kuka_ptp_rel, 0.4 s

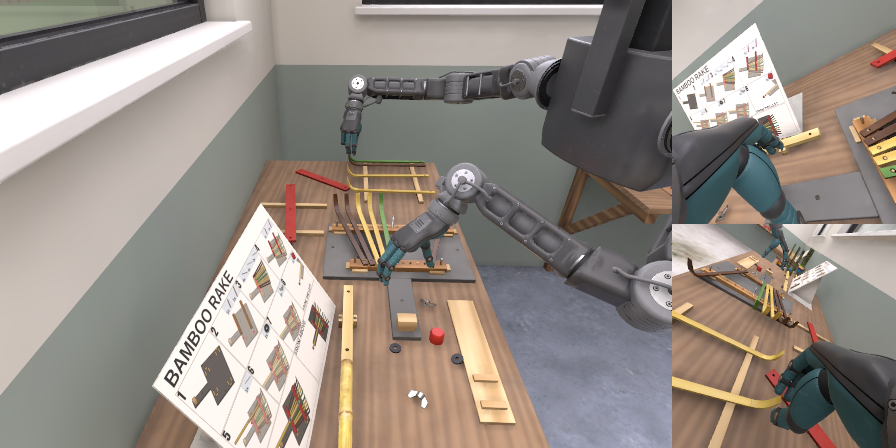R joints -6 71 14 71 106 -83 -80, 421 -622 95, 1 0 -100, 57 82 0, 17, tips 15 31 125, 24 63 125, 6 63 125, -10 40 66. L joints 48 27 -59 107 23 -89 60, 548 60 100, 0 0 -100, -100 0 0, 96, tips 15 12 123, 21 -106 124, 4 -106 125, -13 -107 122. Torso joints 337. Base. Camera 904 669 650, -26 -80 -54, -95 31 0

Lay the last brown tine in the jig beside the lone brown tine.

R: PTP_REL {A1 16.48, A2 -2.55, A3 -12.89, A4 -19.97, A5 -4.71, A6 -10.88, A7 -23.38}
R: GRIP(16.8)
L: PTP_REL {A1 -0.05, A2 0.14, A3 0.02, A4 0.14, A5 0.03, A6 -0.03, A7 -0.01}
